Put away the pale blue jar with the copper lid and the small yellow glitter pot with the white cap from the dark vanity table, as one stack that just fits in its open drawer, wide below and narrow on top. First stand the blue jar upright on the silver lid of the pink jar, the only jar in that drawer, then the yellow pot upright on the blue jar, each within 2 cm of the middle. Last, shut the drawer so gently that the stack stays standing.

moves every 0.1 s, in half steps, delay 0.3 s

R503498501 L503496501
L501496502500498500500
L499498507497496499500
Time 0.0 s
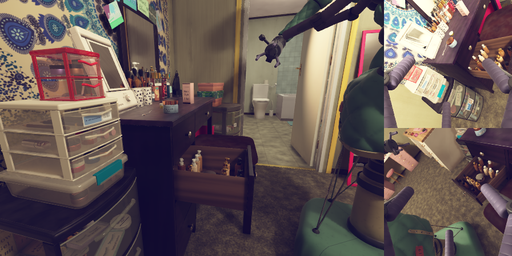C514 R596473491448541425420508560102e686390508 L544474335452525584587527541102e613394326

L492502515493492499500
L484506526490486498500
L474510538485480497500
L466512549479474495500
L459516557472472494500
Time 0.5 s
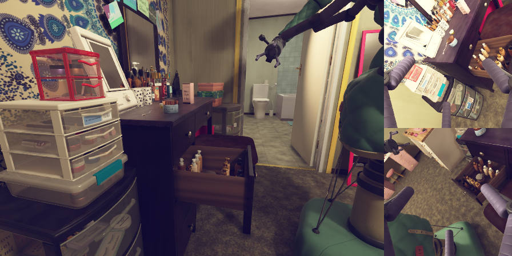C514 R596474492448541425420508560102e686390509 L543475336450526583586528543102e614393327

L457518565470472493500
L453522571469474491500
L449524576467476488500
L445526582466478486500
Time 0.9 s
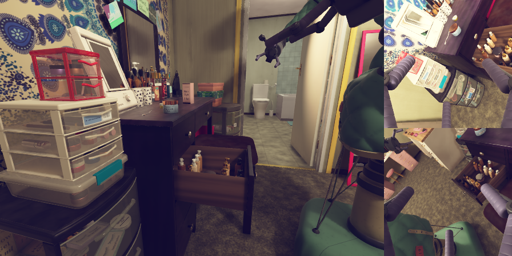C514 R596474492448541425420508560102e686390509 L537478344440537571580531551102e617387335

L442526588463482485500
L440526593465484484500
L439526596466486481500
L442526593470486481500
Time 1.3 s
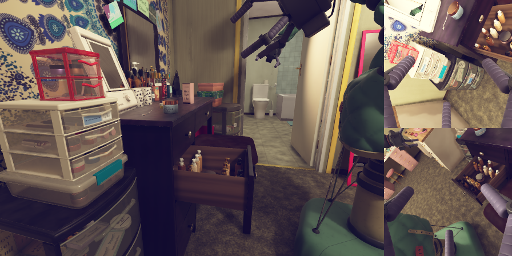C514 R596474492448541425420508560102e686390508 L527483358434554552574537556102e619382344

L445522586474488484500
R502496499 L451520576478490484500
L461512560485494488500
L471510544491494491500
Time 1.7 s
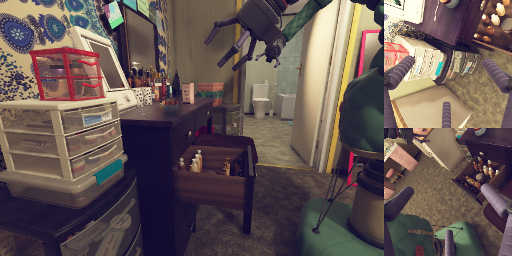C514 R596474492448541425420508560102e686390508 L516488375437570533573541555102e614382351

L478504531495496494500
L482502527495496494500
L484504526495496494500
L483506529495496494500
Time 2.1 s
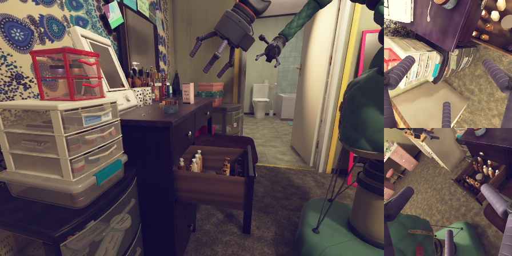C514 R595474492448541425421508560102e686390508 L509492387442578521574540554102e603382356

L481504530495496494500
L468510548495494489500
L454520573493490481500
L442526593494486479500
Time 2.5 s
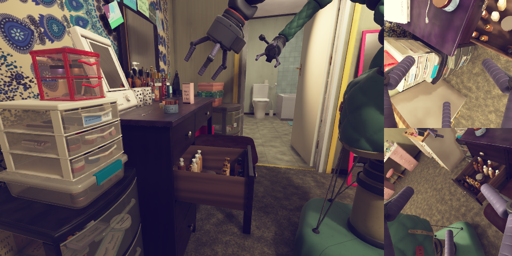C514 R596473492448541425420508560102e686390508 L505494392444581517574539555102e598383359

L439528601495484478500
L441526600501482479500
R504496500 L443524599505482479500
L449520589509486482500
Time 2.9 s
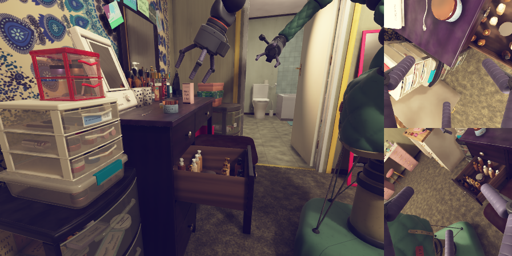C514 R596473491448541425421508560102e686390508 L497497403452587510574534557102e589390368

L458518575509488487500
L469512554509492491500
L480506535506494495500
L489500517
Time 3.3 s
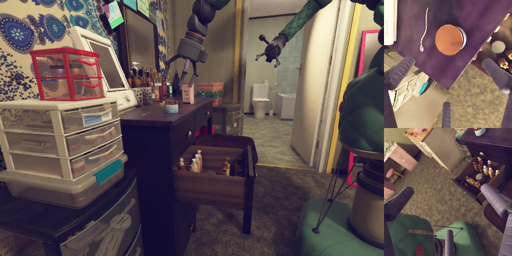C514 R596473492448541425421508560102e686389508 L487503421463593507572523566102e577403382

hold
hold
hold
hold
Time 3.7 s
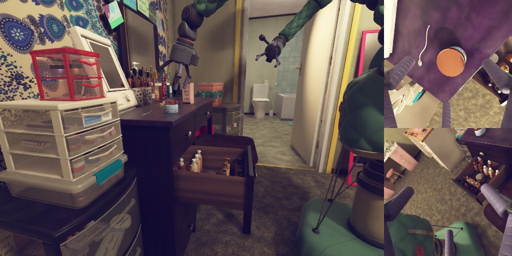C514 R596473492448541425420508560102e686389508 L482505429468594509570517570102e573411388

hold
L504496498
L504494498
L504494498
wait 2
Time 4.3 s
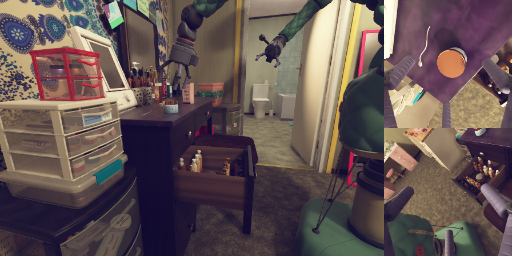C514 R596473492448541425420508560102e686389508 L482505429468594509570517570102e573411388

L499502498
L497510499500500500490
L493526499
L489540501501500502487
L487548500
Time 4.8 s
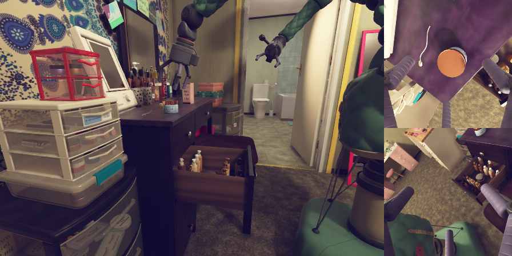C514 R596473492448541425420508560102e686389508 L482505429467594509570517570102e573411388

L489546501
L494544501
L498540501
L502534499
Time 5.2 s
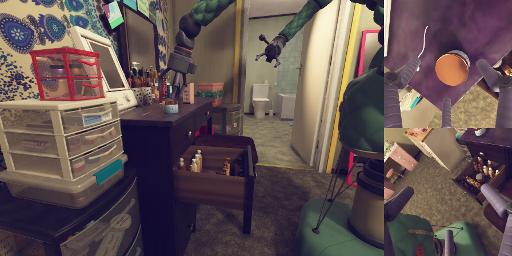C514 R596473492448541425420508560102e686389508 L479513429467594510570517570089e571416389

L502522499500500500460
L502510499500500500460
L502504499500500500460
hold
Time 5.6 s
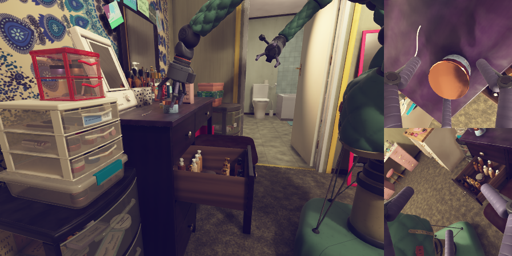C514 R596473492448541425420508560102e686389508 L479520429467594510570517570089e569421390

L502496499500500500460
L503496501500500500460
L503496501500500500490
L503496501500500500490
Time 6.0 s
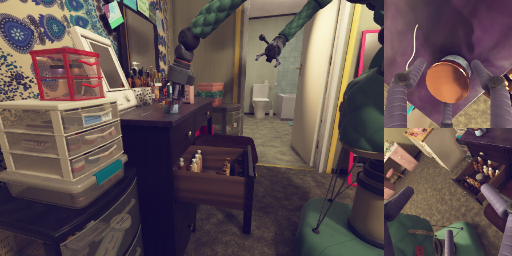C514 R596473492448541425420508560102e686389508 L479522429467594510570517570066e568423390

L502496499500500500490
hold
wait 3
L504488500501498502500
L508476498
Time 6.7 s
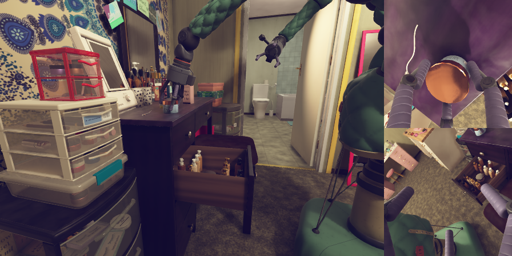C514 R596473492448541425420508560102e686389508 L479522429468594510570517570063e568423390

L516458496500496500500
L526442494500496500500
L550434488500492500500
L573434481500490500500
L597452475500488500500
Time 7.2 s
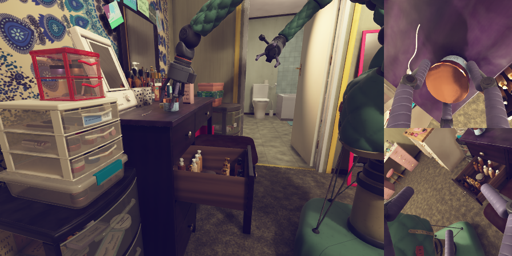C514 R596473492448541425420508560102e686389508 L480519429467594509569517571063e569420389

L611474471499486498500
L614506469499484498500
L609534471499480498500
L591566476499480498500
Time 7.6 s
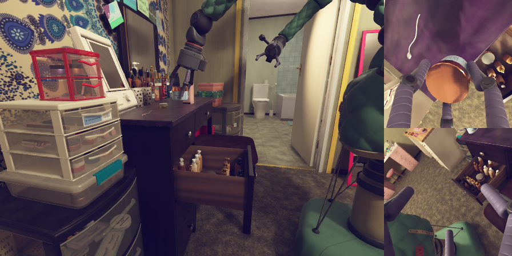C514 R596473492448541425420508560102e686389508 L491508426466594508564517574063e577405384

L571588482500482500500
L552604487500484500500
L538612492502484499500
L524616494502486499500
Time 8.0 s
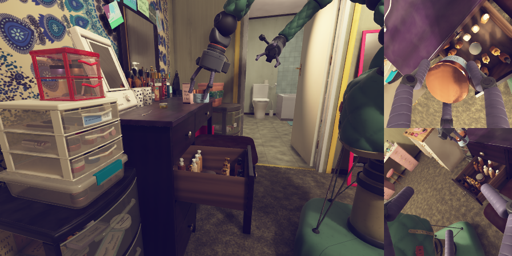C514 R596473492448541425420508560102e686389508 L510513420466594503556517581063e583397380

L516618496500488500500
L513616498500490500500
L511610499501490502500e457588522
L508594498501492502500
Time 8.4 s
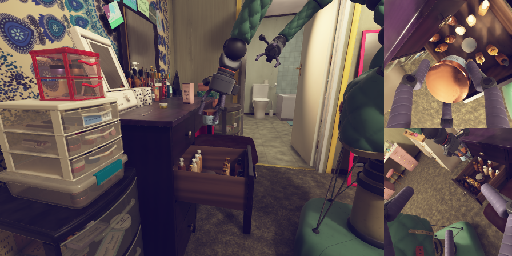C514 R596473492448541425420508560102e686389508 L517534418466594500548517586063e577406382

L508578498501494502500
L505552497499496503500
L506532499
L502512499500498500500
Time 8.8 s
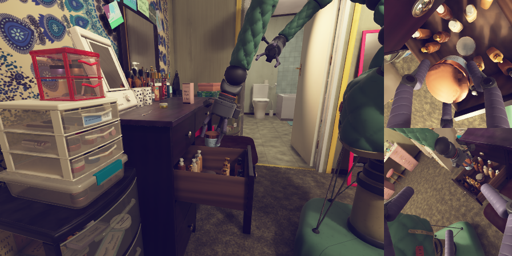C514 R596473492448541425420508560102e686389508 L519555418466594498542517589063e569422386

hold
hold
L502496499
hold
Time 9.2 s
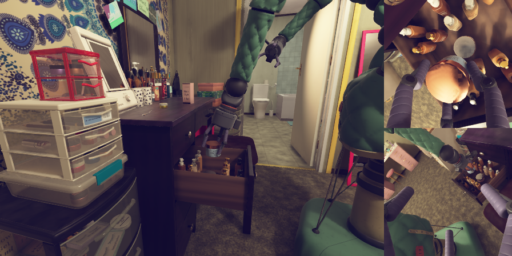C514 R596473492448541425420508560102e686389508 L520563418466594497541517590063e568429387

L503498501
L500502504
L497508511
L490522521
L485534528
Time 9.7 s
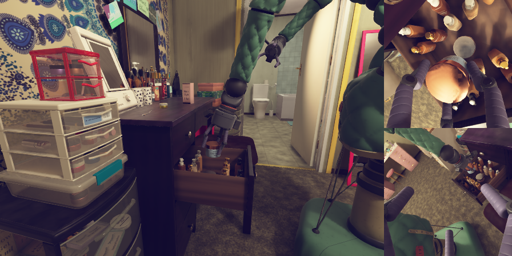C514 R596473492448541425420508560102e686389508 L519563418466594497540517590063e567429387

L486548530
L488556524
L495560516
L497558508
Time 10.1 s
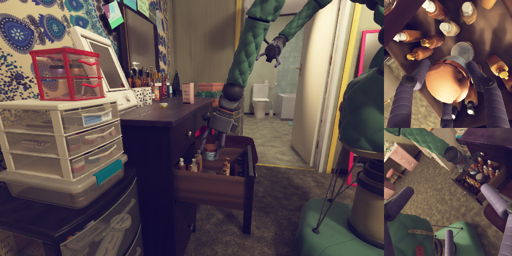C514 R596473492448541425420508560102e686389508 L517568422466594497540517590063e566433390

L501550502
L502538499
L502528499
L502520499
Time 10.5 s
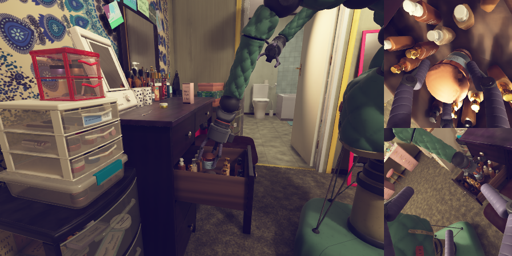C514 R596473492448541425420508560102e686389508 L516579425466594497540517590063e565444394

L504518498
L502512499
L502506499
hold
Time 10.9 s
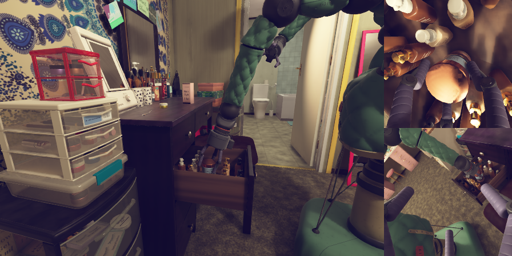C514 R596473492448541425420508560102e686389508 L516585425466594497540517590063e564451394

hold
L502500499501500502510
L502498499
hold
hold
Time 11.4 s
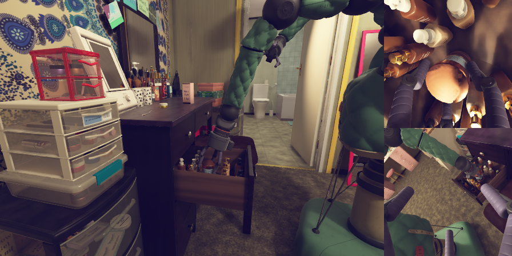C514 R596473492448541425420508560102e686389508 L516586425466594498540517590063e564452394

L503494501498500501500
L503492501
L503486501
L502476499
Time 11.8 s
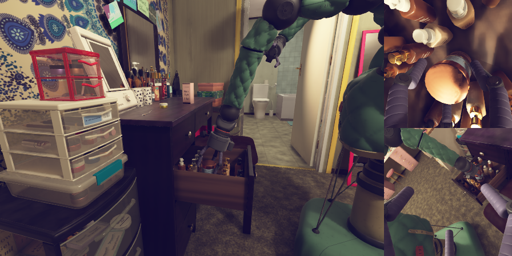C514 R596473492448541425420508560102e686389508 L516587425466594498540517590073e564452394

L502456499
L502434499
L504410500
L509392500
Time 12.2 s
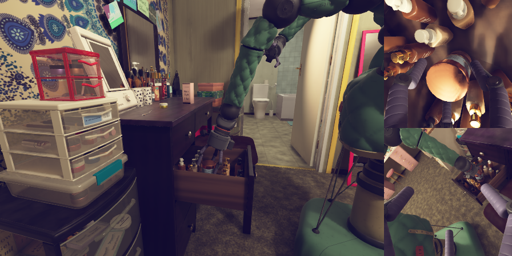C514 R596473492448541425420508560102e686389508 L516585425466594497540517590073e565451395

L521382501500502500500
L534380501501506502500
L547382501501508502500
L555384501501510502500
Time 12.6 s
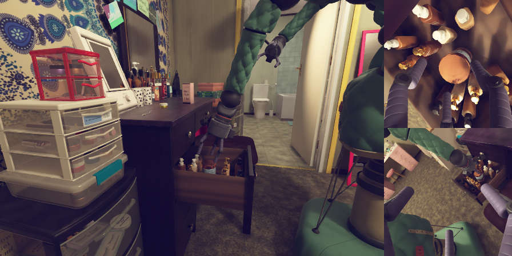C514 R596473492448541425420508560102e686389508 L516571425465594497540517590073e566438393

L557384502499510503500
L557384502499510503503
L556384505499512503500
L551384508502514504500
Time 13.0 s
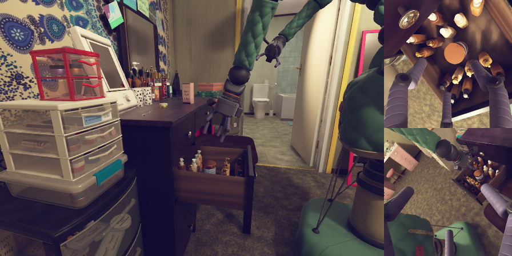C514 R596473492448541425420508560102e686389508 L523550425464593500544517588073e572417390

L535382516501516506500
L515382524501520506500
L479394538501522506500
L446412548501524506503
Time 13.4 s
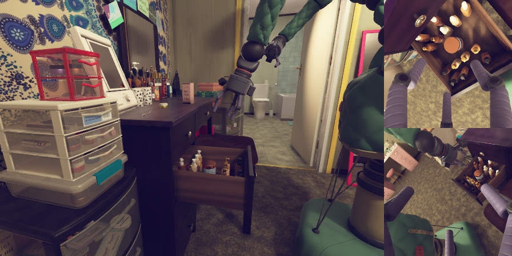C514 R596473492448541425420508560102e686389508 L533529426462592502550519585076e583399385

L417438553501522506500
L400462555501520506500
L391482555501516506500
L388492553501514506500
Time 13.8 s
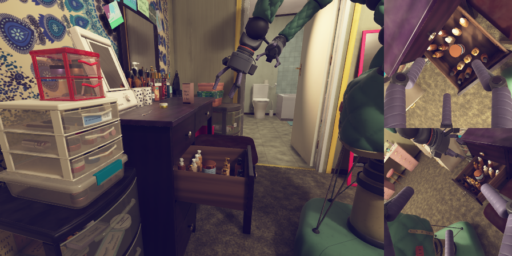C514 R596473492448541425420508560102e686389508 L531510432458590508560520578079e592388382

L387498551501514506500
L387500551501512506500
L387500551503512505500
L387500551503512505503
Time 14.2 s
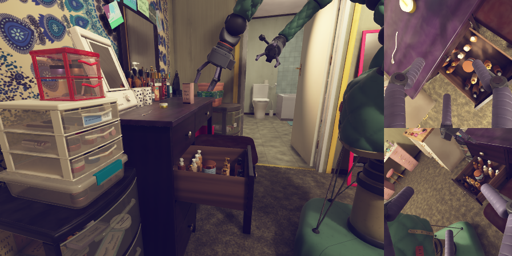C514 R596473492448541425420508560102e686389508 L512505442457589513567522571079e586394388

L388500548501510506500
L394502547501510506500
L408502540500508504500
L424500532502506504500
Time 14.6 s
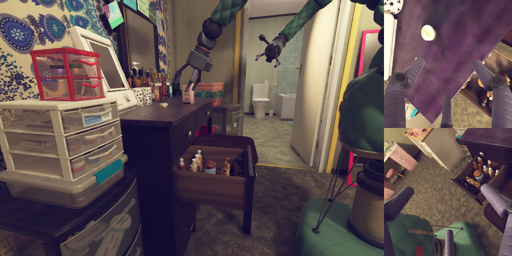C514 R596473492448541425421508560102e686389508 L491506452456588517572523566079e577406395

L447498523
L467498515
L483498506499502503500
hold
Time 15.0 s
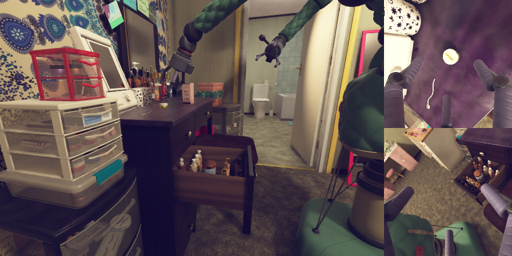C514 R596473492448541425421508560102e686389508 L474507460455587520575524562082e571423404

hold
hold
hold
L500502500500500500497
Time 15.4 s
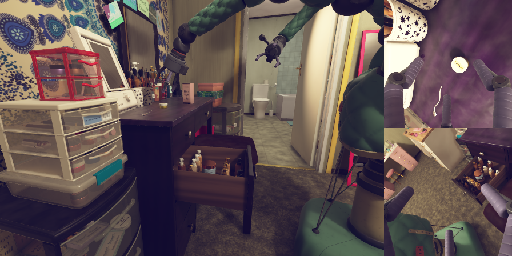C514 R596473492448541425420508560102e686389508 L469507462455587521575525561082e570431407

L498510501500500500490
L493526504
L489540505500498500490
L489546505
L493546504
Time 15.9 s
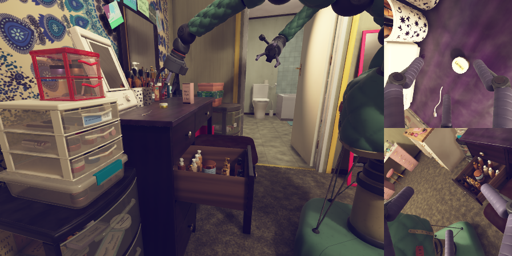C514 R596473492448541425420508560102e686389508 L468508462454587521575525561078e570432407

L496542502501500502500
L500542500
L501532497
L501524497500500500460
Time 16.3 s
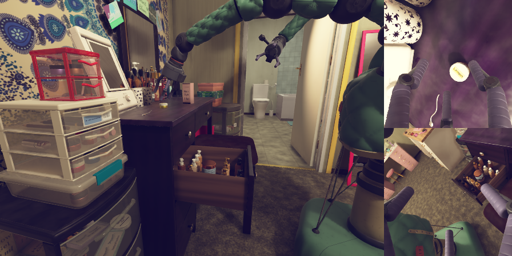C514 R596473492448541425420508560102e686389508 L466516464455587520575525562068e568441410

L502510499500500500460
L504504500500500500460
hold
L504496498501500502460
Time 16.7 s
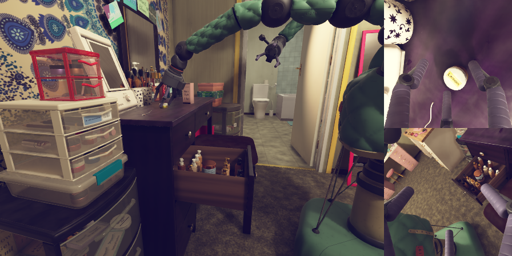C514 R596473492448541425420508560102e686389508 L465523464454587520575525561068e568447411

L504496498500500500460
L504496498500500500490
L505496497500500500490
L504496498500500500490
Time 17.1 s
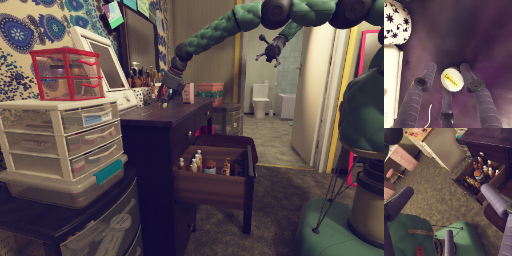C514 R596473492448541425420508560102e686389508 L465524464454586520575525561042e568448411

L504496498
hold
hold
hold
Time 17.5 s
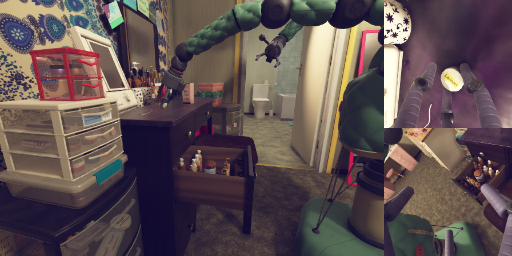C514 R596473492448541425420508560102e686389508 L465524464454586520575525561042e568447411

hold
hold
L506496499
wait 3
L505486497
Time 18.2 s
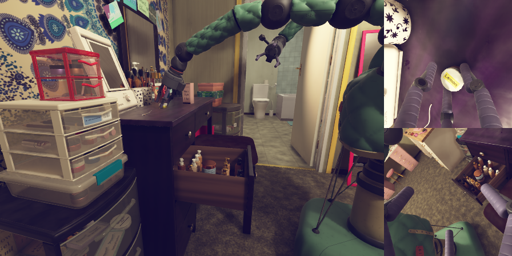C514 R596473492448541425420508560102e686389508 L466524464454587520575525561042e568448411

L509476495
L518454491
L529438485
L548432475
L569438463
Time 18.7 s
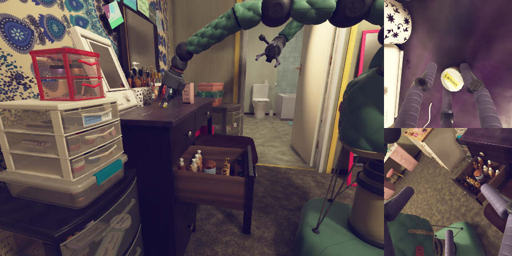C514 R596473492448541425420508560102e686389508 L466523464454587520575525561042e568445411

L589458450
L605476442500502500500
L614490437
L616496436
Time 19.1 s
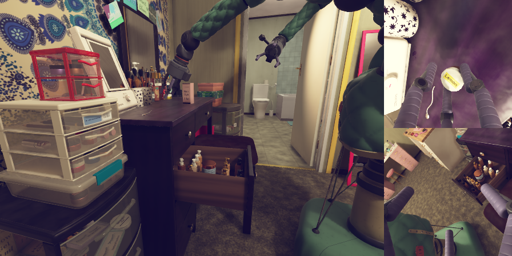C514 R596473492448541425420508560102e686389508 L473512460454586520575525562042e570426404

L612504434
L609516433
L597536435499502498500
L585554439e508492467
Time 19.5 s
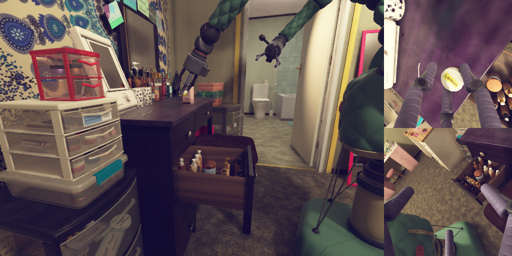C514 R596473492448541425420508560102e686389508 L492509449453586521575526561042e577406392

L568576443e494518476
L552596449e491546482
L535608455
L518616461500502500500
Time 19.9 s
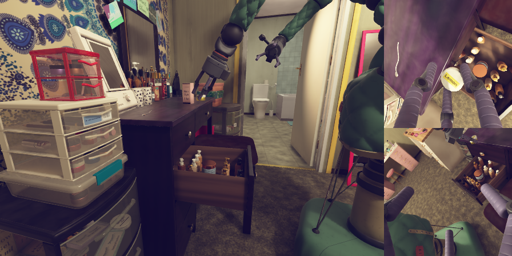C514 R596473492448541425420508560102e686389508 L510515437454586521576526560042e583399383

L506618468
L499618471
L497606477500500500500
L494590480
